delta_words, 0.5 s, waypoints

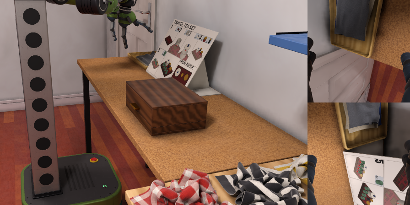R -72 315 1762, 47 85 25, 80 -53 29, 126, tips 0 -75 146, 12 74 146, -12 74 147. L -150 315 1966, 52 85 12, -79 53 -32, 126, tips 0 75 145, 12 -74 147, -12 -74 147. Base. Camera 1263, 1 35 94, 100 -3 0

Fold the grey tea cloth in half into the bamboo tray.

done
